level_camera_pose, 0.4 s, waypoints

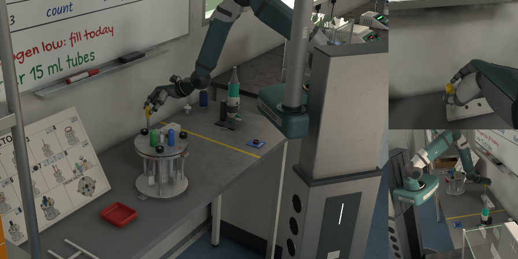R -153 797 1751, -63 71 -31, -44 0 90, 20, tips 15 22 124, 16 71 126, 6 43 74. Base. Camera 956, 1 45 89, 100 -2 0
R462699688437571469456500590020t500500500i500500500m500500500 B500500500

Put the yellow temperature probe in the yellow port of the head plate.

R462700688437571469456500590016t500504500i500496500m500500499
